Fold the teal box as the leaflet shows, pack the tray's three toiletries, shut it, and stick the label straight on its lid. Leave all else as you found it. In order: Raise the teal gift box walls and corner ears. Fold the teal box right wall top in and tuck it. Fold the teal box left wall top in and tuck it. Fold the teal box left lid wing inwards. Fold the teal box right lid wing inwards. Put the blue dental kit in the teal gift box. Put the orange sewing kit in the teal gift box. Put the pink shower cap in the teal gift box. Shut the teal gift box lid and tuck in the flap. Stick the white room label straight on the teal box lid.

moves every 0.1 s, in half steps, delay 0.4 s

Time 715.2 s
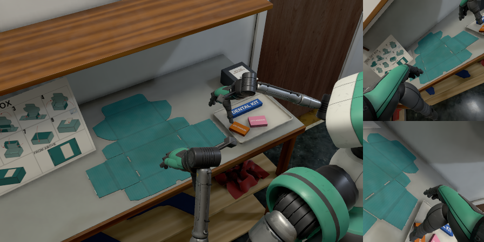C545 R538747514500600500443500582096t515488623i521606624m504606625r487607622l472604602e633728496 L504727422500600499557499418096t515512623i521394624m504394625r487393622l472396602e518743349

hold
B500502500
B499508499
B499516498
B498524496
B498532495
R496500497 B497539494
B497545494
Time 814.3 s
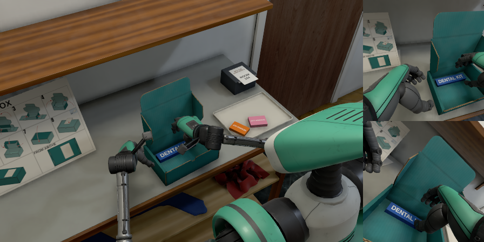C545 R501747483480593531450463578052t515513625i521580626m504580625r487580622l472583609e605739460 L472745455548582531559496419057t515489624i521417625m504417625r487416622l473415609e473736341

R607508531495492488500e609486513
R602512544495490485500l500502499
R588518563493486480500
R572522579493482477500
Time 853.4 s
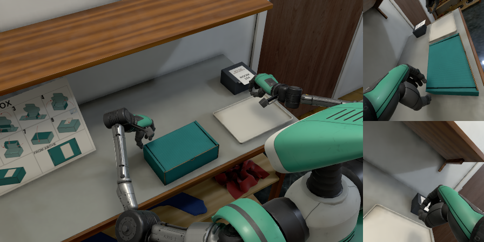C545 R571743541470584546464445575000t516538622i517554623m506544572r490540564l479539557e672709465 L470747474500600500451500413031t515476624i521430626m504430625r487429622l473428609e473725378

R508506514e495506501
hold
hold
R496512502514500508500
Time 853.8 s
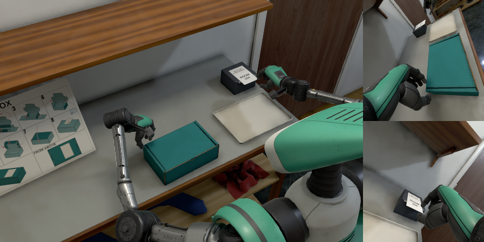C545 R582747561468579552468439573008t515530624i515563626m506544574r490540566l479539559e671711465 L470747474500600500451500413031t515476624i521430626m504430625r487429622l473428609e473725378

R493526505526500515500
R493538505530500520500
R492530509530500520500
R492530514531500518500
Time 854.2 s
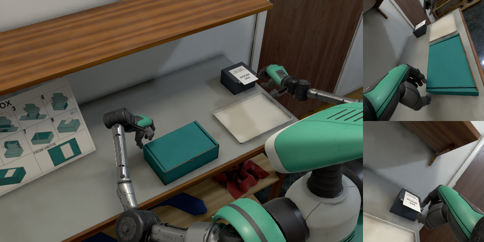C545 R584748563468579553469439572008t515530624i515563626m506544574r490540566l479539559e670711465 L470746474500600500451500413031t515476624i521430626m504430625r487429622l473428609e473725378

R489530519529500517500e452574483
R484526523521500515500
R477508531514500508500
R477502531
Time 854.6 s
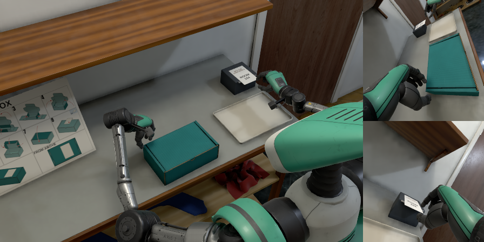C545 R582753565459563566477423559008t515530624i515563626m506544574r490540566l479539559e667726461 L470747474500600500451500413031t515476624i521430626m504430625r487429622l473428609e473725378

R479498527502500501500t500501500i500498500
R487498518t500505500i501495500
R495498509i501494500
Rt500504500i500494500
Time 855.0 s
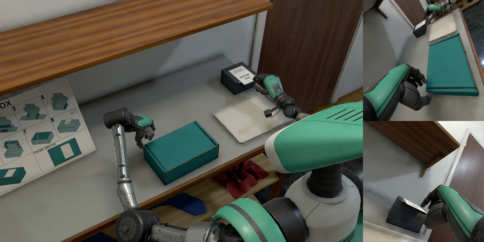C545 R579757570454548575484413546008t515530624i515563626m506544574r490540566l479539559e657737461 L470747474500600500451500413031t515476624i521430626m504430625r487429622l473428609e473725378

Rt500504500i500494500
Rt500504500i501494500
Rt500504500i501495499
R500500500t500504500
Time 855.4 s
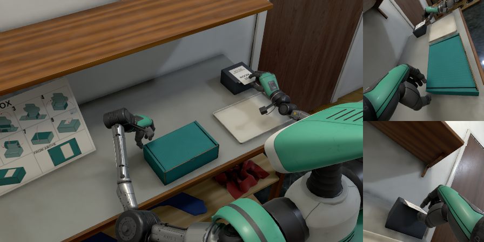C545 R576757575454547575485412546002t515534624i516559626m506544574r490540566l479539559e652737463 L470747474500600500451500413031t515476624i521430626m504430625r487429622l473428609e473725378

Rt500502499i500496499
Rt501506498i501492498m500500498r500500499l500500499
Rt501510496i502487495m500500497r500500497l501500497
R504488493t501511496m500500497
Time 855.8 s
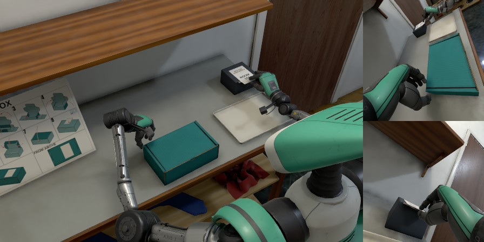C545 R576757575454547575485412546000t515538624i517553626m506544574r490540566l479539559e652737463 L470747474500600500451500413031t515476624i521430626m504430625r487429622l473428609e473725378

R508472486m500500497r500500497l501501497
R514462476m500500497r500500497l501501498
R521456468m500500497l500500498
R520458470m500500497r500500497l500500498
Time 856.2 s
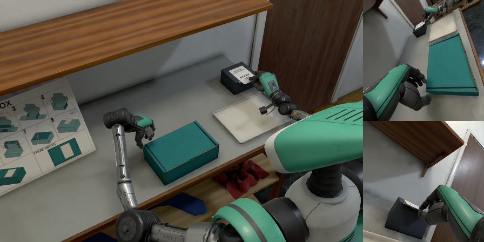C545 R576757575454547575485412546000t515539624i517551626m506544573r490540564l479539558e652737463 L470747474500600500451500413031t515476624i521430626m504430625r487429622l473428609e473725378

R515460474
R513452478t502509497m500500497r500501497l500501498
R513438478
R504432470m500500497l500501498
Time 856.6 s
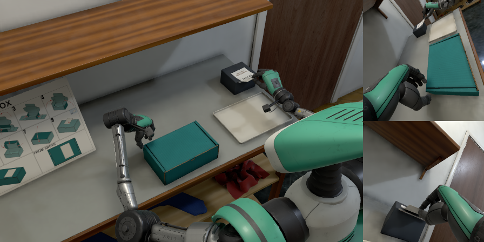C545 R578750571454547575485412546000t515540624i517550625m506544569r490540561l479540555e658736461 L470746474500600500451500413031t515476624i521430626m504430625r487429622l473428609e473725378

R488436458r499501499
R469456447e520472502
R449478440m500501499r499501499l500501499e504488505 L500500500
R438496436e491506504
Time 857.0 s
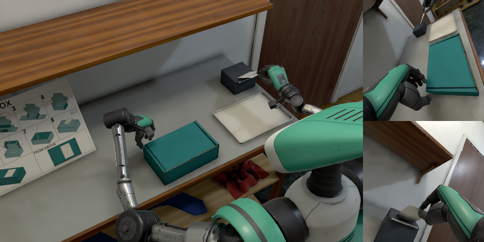C545 R581740566454547575485412546000t515540624i517550625m506544566r491541558l479540552e667731459 L470747474500600500451500413031t515476624i521430626m504430625r487429622l473428609e473725378

R435498434500498500500e484516504
R436498432r500501499e479520504
R436498432e474522505
R435498434e469524505
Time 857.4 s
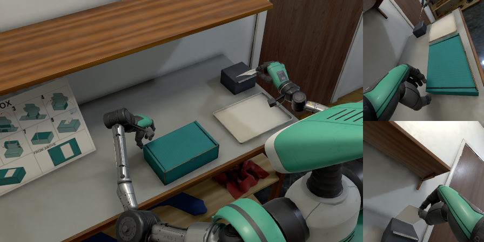C545 R576731555454547575485412546000t515540624i517550625m506544564r490542557l478541551e671726459 L470747474500600500451500413031t515476624i521430626m504430625r487429622l473428609e473725378

R435498434e465528505
R436498432e460530505
R436498432502498501500e457532502
R435498434e451532501
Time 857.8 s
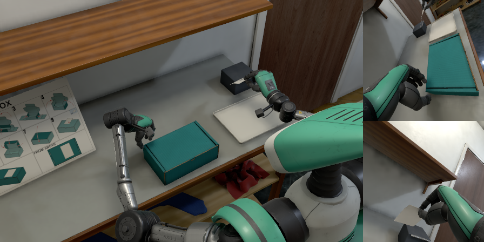C545 R562731541454547575485412546000t515540624i517550625m506545563r490542556l478542551e667729460 L470747474500600500451500413031t515476624i521430626m504430625r487429622l473428609e473725378

R435498434e446532501
R436498435e443530499
R437500433e441530498
R436498432e438528496
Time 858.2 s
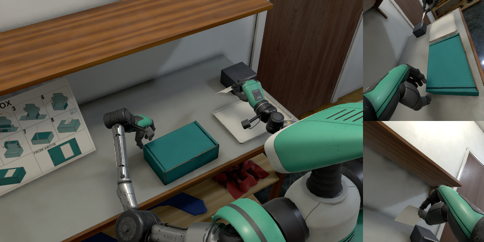C545 R549731527453547575485412545000t515540624i517550625m506545563r490543556l478542550e658736461 L470747474500600500451500413031t515476624i521430626m504430625r487429622l473428609e473725378

R436498432
R435496434500498500500
R436498432
R437498433e430518485
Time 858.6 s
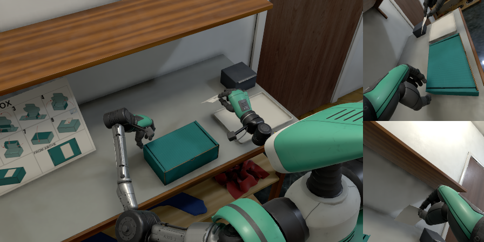C545 R535731514453547575485412545000t515540624i517550625m506545563r490543556l478542550e647742461 L470747474500600500451500413031t515476624i521430626m504430625r487429622l473428609e473725378

R437500433e428512484
R436498435e428510481
R436498435e428510476
R454498452t503510497i502491497
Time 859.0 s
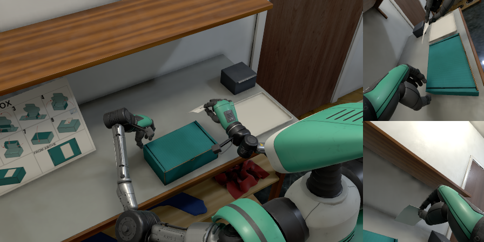C545 R522730500452547575484412545000t515540624i517550625m506545563r490543556l478542550e633748458 L470747474500600500451500413031t515476624i521430626m504430625r487429622l473428609e473725378

R481500477
R498500496
hold
hold
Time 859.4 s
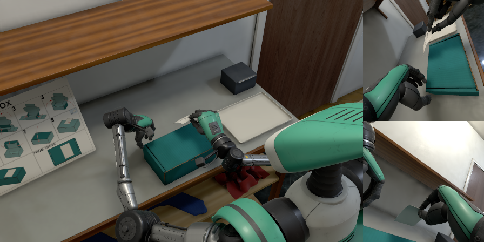C545 R508730486452547574484412545000t515540624i517550625m506545563r490543556l478542550e617750454 L470747474500600500451500413031t515476624i521430626m504430625r487429622l473428609e473725378

hold
R507520492498504503500
R512540484496506507500
R511546485496506507500
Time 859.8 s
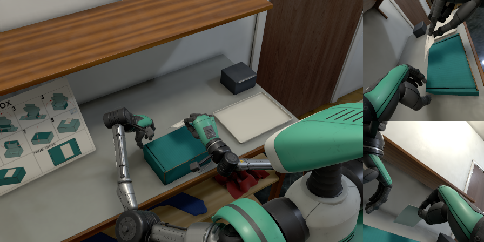C545 R506730483452547574484412545000t516540624i518551626m506545563r490543556l478542550e614751453 L470747474500600500451500413031t515476624i521430626m504430625r487429622l473428609e473725378

R507536492
R504532493
R507532488
R511534481e513506494
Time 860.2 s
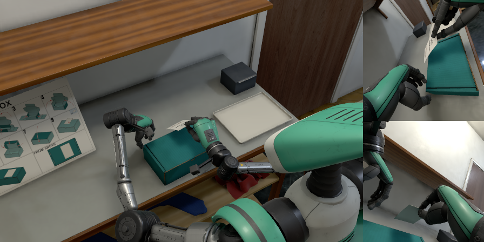C545 R507734482453547575487412547000t516540624i518551626m506545563r490543556l478542550e615753451 L470747474500600500451500413031t515476624i521430626m504430625r487429622l473428609e473725378

R515538479e515508495
R514540480e515510490
R511540485e512510488
R505524491
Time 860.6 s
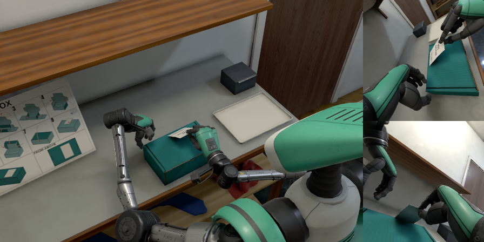C545 R508742480453547575489413548000t516540624i518551626m506545563r490543556l478542550e617755448 L470747474500600500451500413031t515476624i521430626m504430625r487429622l473428609e473725378

hold
hold
hold
hold
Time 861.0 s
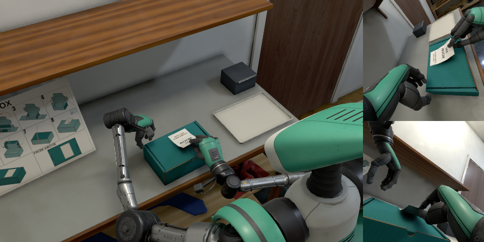C545 R511750476453547575489413547000t516540624i518551626m506545563r490543556l478542550e620757446 L470747474500600500451500413031t515476624i521430626m504430625r487429622l473428609e473725378

hold
hold
R500498500
hold
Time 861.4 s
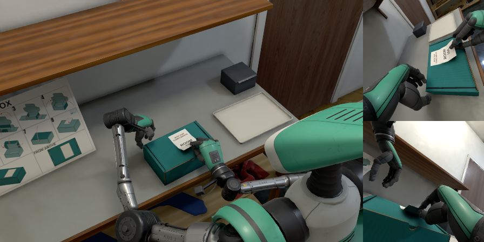C545 R511751476453547575489413547000t516540624i518551626m506545563r490543556l478542550e620757446 L470747474500600500451500413031t515476624i521430626m504430625r487429622l473428609e473725378

hold
Rt503509496
L506500501500502500500
L540504514500518500500
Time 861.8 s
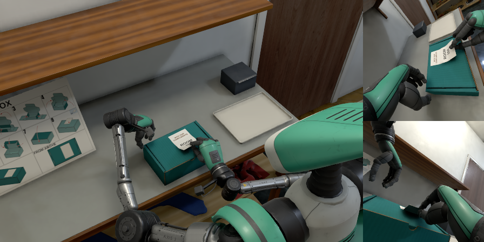C545 R511751476453547575489413547000t516540624i518551626m506545563r490543556l478542550e620757446 L470747474500600500451500413031t515476624i521430626m504430625r487429622l473428609e473725378

L576506528500534500500
L597508536499542502500
L599508537499542502500
L599508537502542501500
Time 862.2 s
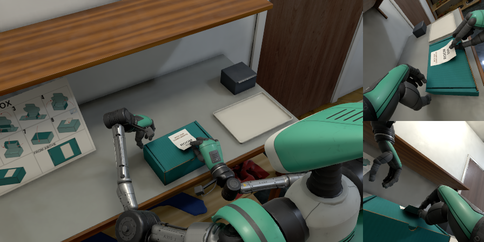C545 R511751476453547575489413547000t516540623i518551625m506545563r490543556l478542550e620757446 L470747474500600500451500413031t515476624i521430626m504430625r487429622l473428609e473725379

L594514534501540498500
L573528529500528500500
L548540521500514500500
L523538511500506500500
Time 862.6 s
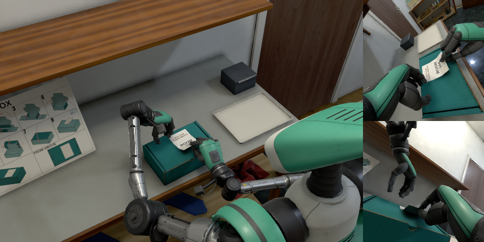C545 R511751476453547575489413547000t516540623i518550625m506545563r490543556l478542550e620757446 L488748481500600499430499429031t515476624i521430626m504430625r487429622l473428609e479725388

L508532502
L500528500
L498534499
Rt503512496i500492497 L497536498
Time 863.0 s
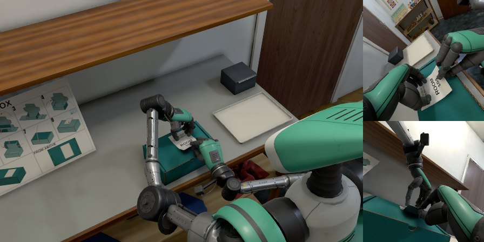C545 R511751476453547575489413548000t516540623i518550625m506545563r490543556l478542550e620757446 L503754487500600500416500445031t515476624i521430626m504430625r487429622l473428609e486726397

Rt503509497i500494498 Li500497501
R499488502t501503499i500498499 Lt500499501i501496501
R498484503t500499500i501500500
R500480500i501502500 Li501495501m500499500
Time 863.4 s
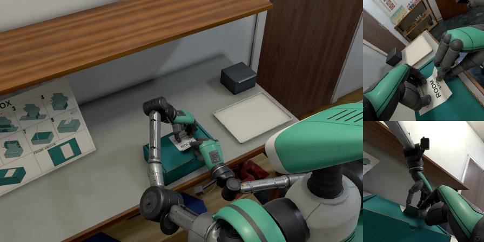C545 R511751476454547575489413548000t516539624i518549625m506545563r490543556l478542550e620757446 L505756488500600501416500446030t515477624i521432625m504430625r487429622l473428609e487727397

R503482495t500501499i500504501 Lt500499501
R505482491t501502499i500506501 Li500495501
R506480490t500501498i498514502m500500502r500499502l500499501 Li500495501
R507478488t500502498i498514501m500499505r500497503l501497503 Li500495501
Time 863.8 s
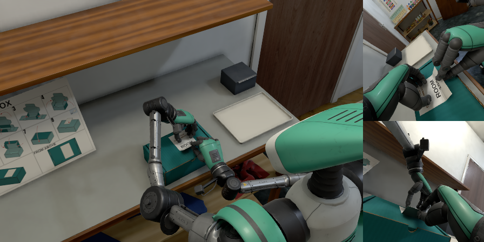C545 R511750476453547575489413547000t516535625i518548625m506545563r490543556l478542550e620757446 L504756488500600501416500446030t515477624i521432625m504430625r487429622l473428609e487727397

R506478485t500505497i498512500m500500506r500498506l500499504 Li500494501
R507478483t501508497m500500506r500499504l501498504
R507476483t501511497m500500503r500500503l501499505
R508482486t500507499i499502500m500500502r500501504 Lt497501500
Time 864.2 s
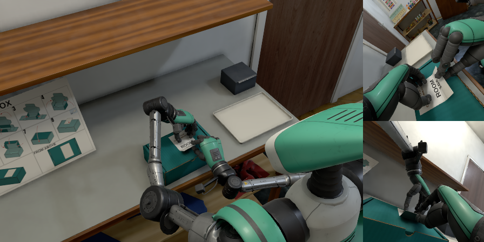C545 R512748476454547575489413547008t515525626i518550625m506545563r490542556l478542551e620757446 L504756488499600500416500446030t515476624i521431625m504430625r487429622l473428609e487726398

R503490495m500500502l500501503 Li500496502m500501501
Rt499501501r500500502l500500502 Lt497502501
Rt500501501m500500502r500500502 Lt497502501
Li500494501m500499500
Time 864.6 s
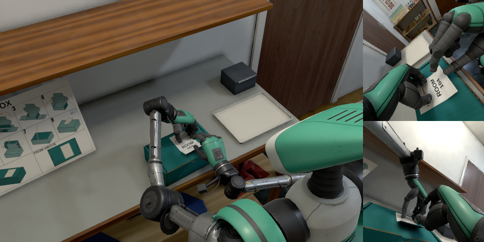C545 R513744472453546575489412547009t516529623i516561625m506545571r490540562l479539556e621757446 L505756487499600500416500446030t517475624i521430625m504430625r487429622l473428609e487726398

Rm500499501r500500501 Lt496502500
Rm500499501
hold
R496502507
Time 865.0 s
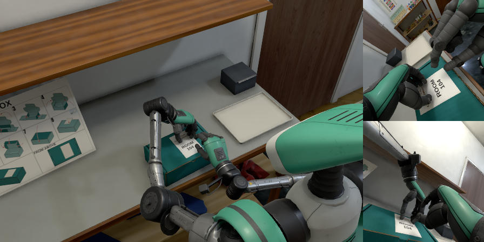C545 R514742471453546575489413547007t515531624i515562625m506544573r490540565l479539559e621757446 L505756487500600501416500446030t516476625i521431626m504431626r487429622l473428609e487727397

R495506509 Lt495502500i501494501
R495506509
Lt495503501i501493501
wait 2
R504502505t500499500i500501500 Lt494503501
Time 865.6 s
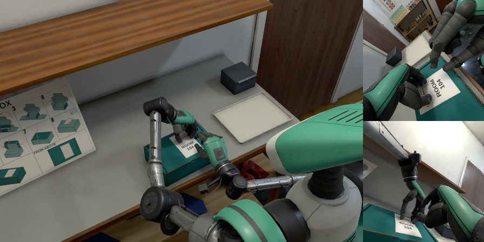C545 R514743472453546575489413547006t515532624i515562625m506544574r490540566l479539559e621757446 L505756487500600501416500446030t516476624i521431625m504430625r487429622l473428609e487727397

R539498493t500493500i500506500e535500507
R577494487t500487500i500512500e568500510 L496534500t494504500
R596492506e593490515 L499520497
R600490535e604476520 L503502490t494505500
R600490551e611462524 L513480478
R593490547e604456520 L522464462i501498501
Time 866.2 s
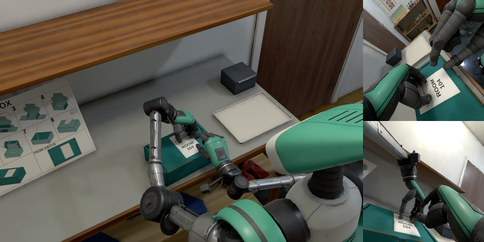C545 R517742471453546575489412547009t515530624i516564625m506544574r490540566l479539559e624757447 L505756487500600500416500446030t516475625i521430625m504430625r487429622l473428609e487727397

R558492527 L534474446t503498500i500504500
R523496509 L538502439t504497500i499506499
R502500501 L524528459t504497500
L506538485e495516476
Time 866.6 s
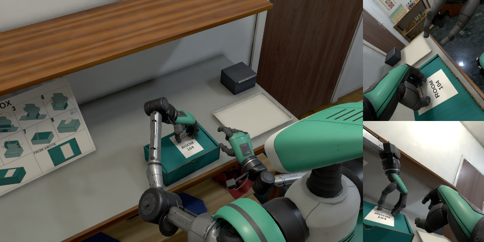C545 R537740476453547575489413548025t515519624i515574625m506544574r490540566l479539559e645753451 L506755485500600499416499446037t511479625i521425626m504430625r487429622l473428609e486728396

L500536500
L500530500
L501526498
hold
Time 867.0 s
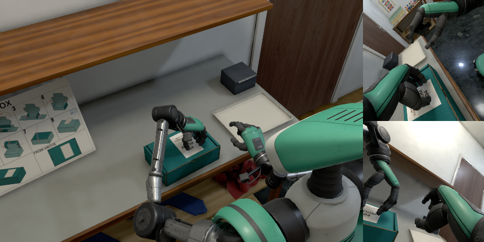C545 R545739479453546575489413547025t515519624i515574625m506544574r490540566l479539559e653749452 L512753475499600500416500446032t514477625i521429626m504430625r487429622l473428609e483733387

hold
Lt502498500i501500500
hold
hold
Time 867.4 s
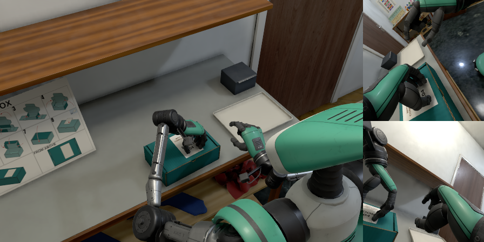C545 R545739479453546575489412547025t515519624i515574625m506544574r490540566l479539559e653749452 L513756475499600501416500446032t514477624i521430625m504430625r487429622l473428609e482734386

hold
Lt502497500
R499500502
hold
R499502502 Lt503496500
Lm499499501
hold
L498520499t503500501i500496501m499495501r500497500l500496500
L497498498t503506501i500489501m500487501r500491500l500491500
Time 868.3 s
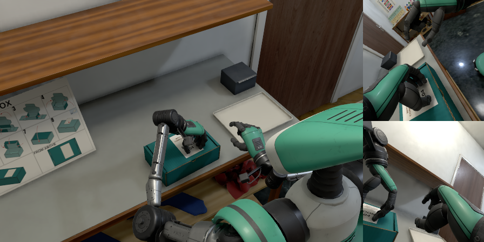C545 R545739479453546575489412547025t515519624i515574625m506544574r490540566l479539559e653749452 L513756475499600501416500446032t514477624i521430625m504430625r487429622l473428609e482734386

L492470493499498497500t503510500i500486500m500484500r500491500
L480438479502494497500t501510500i500488499m500486500l500494500
L464422458502490497500t499505499i500497499m500498499l500497500
L446438438502480492500t498501500i500502500m500504500r500499500
L431460427504472489500
L422474424504468489500t499500500i500502500
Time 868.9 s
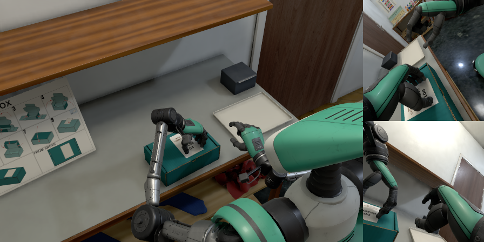C545 R545739479453547575489413547025t515519624i515574625m506544574r490540566l479539559e653749452 L511753474500600500416500445051t517484625i521419626m504417626r487421622l473419609e482733386

L423476422503466488500
L424478423503466488500
L425478421504466489500
L425476421504466489500
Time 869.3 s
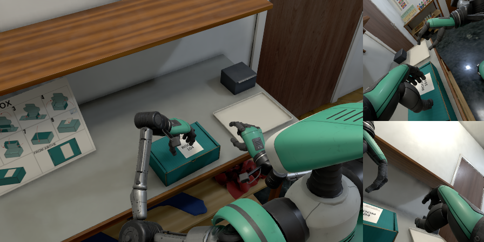C545 R545739479453546575489413547025t515519624i515574625m506544574r490540566l479539559e653749452 L500741461505600503426506433053t515487625i521419625m504419625r487419622l473417609e475732375

L430478426503470488500
L456486453502482492500
L484496484
hold
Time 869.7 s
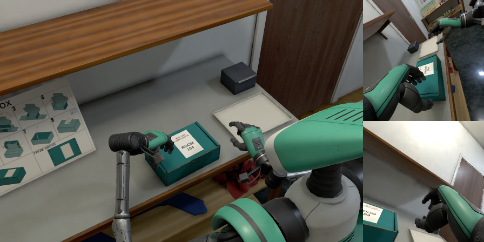C545 R545739479453546575489413547025t515519624i515574625m506544574r490540566l479539559e653749452 L484736445512599509446514417052t515487624i521420625m504419625r487419622l473417609e470731352

L501502503497500501500
hold
L500500500
hold
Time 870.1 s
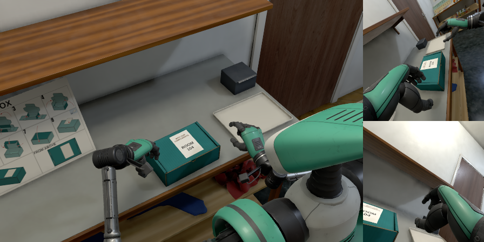C545 R545739479453546575489413547025t515519624i515574625m506544574r490540566l479539559e653749452 L477734437516598512456518412052t515487624i521420625m504419625r487419622l473417609e469728339

hold
hold
hold
hold
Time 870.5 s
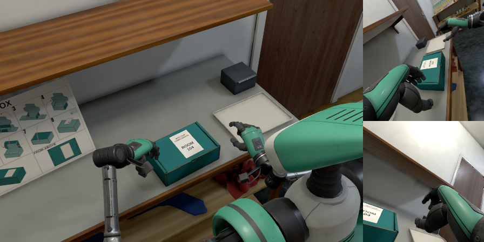C545 R545739479453546575489413547025t515519624i515574625m506544574r490540566l479539559e653749452 L477734438515598511456517412052t515487624i521420625m504419625r487419622l473417609e469728339

hold
hold
hold
hold
